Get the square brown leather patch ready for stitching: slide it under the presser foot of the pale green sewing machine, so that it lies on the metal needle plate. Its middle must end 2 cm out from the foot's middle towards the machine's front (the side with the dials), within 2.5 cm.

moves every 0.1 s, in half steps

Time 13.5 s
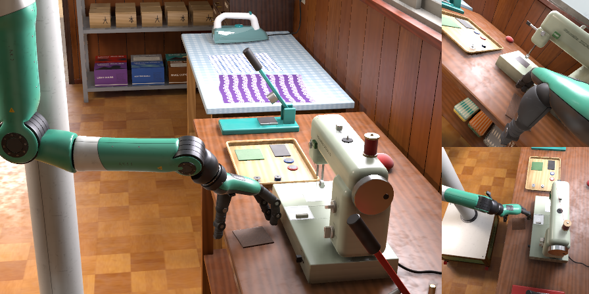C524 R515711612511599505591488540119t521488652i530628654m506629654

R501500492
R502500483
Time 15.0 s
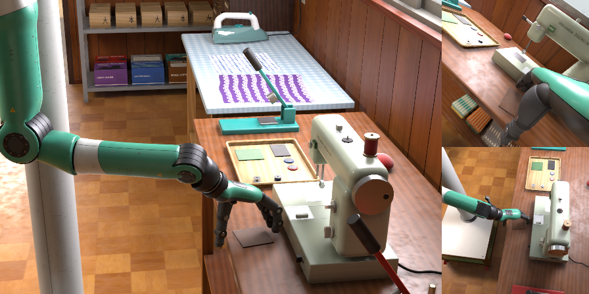C524 R516713606511599505591488540119t521488652i530628654m506629654

R499508498
R500508500
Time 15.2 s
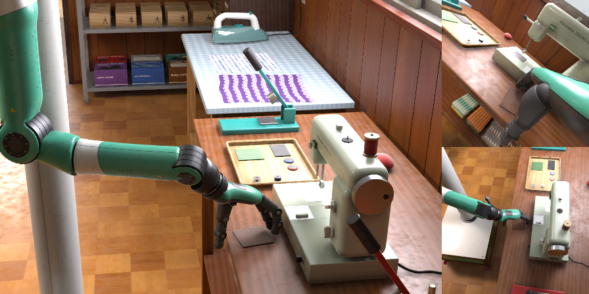C524 R516714605511599505591488540119t521488652i530628654m506629654

R500508500
R500508500
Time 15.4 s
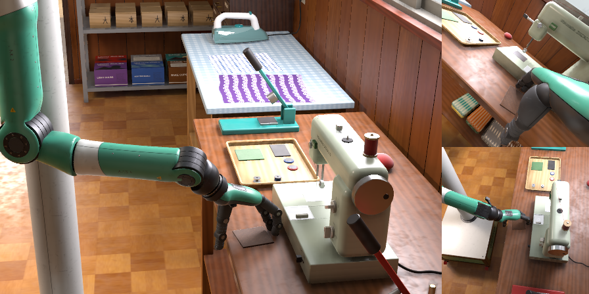C524 R516715606511599505591488540119t521488652i530628654m506628654

R500508500
R498512501
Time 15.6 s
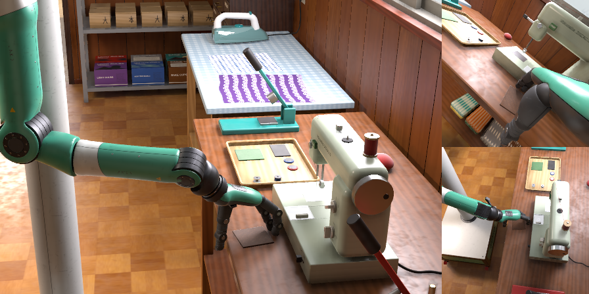C524 R516715606512599505591487540119t521488652i530628654m506628654

R500498500
Rm500501501
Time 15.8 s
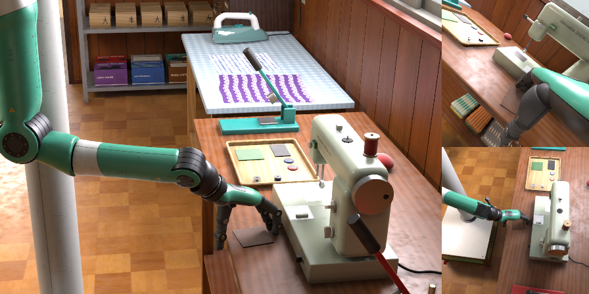C524 R516714605512599505591487540119t521488652i530628654m506628654

R500500500
hold
hold
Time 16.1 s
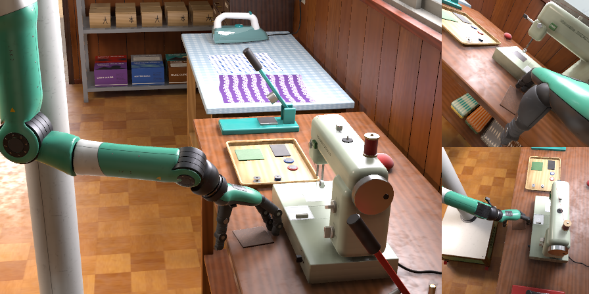C524 R516715606511599505591488540119t521488652i530628654m506629655

R500500500
R496500498
R488498497
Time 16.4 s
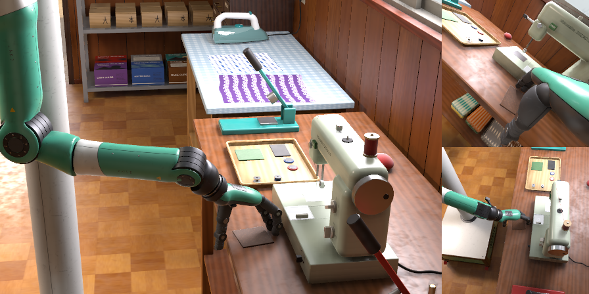C524 R515714605511599505591488540119t521488652i530628654m506629655

R481498494m500499499
R476498491
